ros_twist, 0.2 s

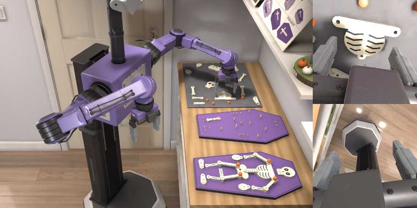R 343 -267 286, 0 0 -100, -38 -93 0, 94. L 418 500 48, 0 0 -100, -89 -46 0, 94. Base. Camera 866 -1117 1146, -39 71 -59, 88 48 -1

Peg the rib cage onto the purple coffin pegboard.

right_twist: {linear: {x: 0.000, y: 0.000, z: 0.000}, angular: {x: 0.00, y: 0.00, z: 0.00}}
right_gripper: {position: 0.094}
left_twist: {linear: {x: 0.003, y: -0.002, z: -0.034}, angular: {x: 0.00, y: 0.00, z: 0.00}}
left_gripper: {position: 0.094}
cmd_vel: {linear: {x: 0.000, y: 0.000}, angular: {z: 0.00}}
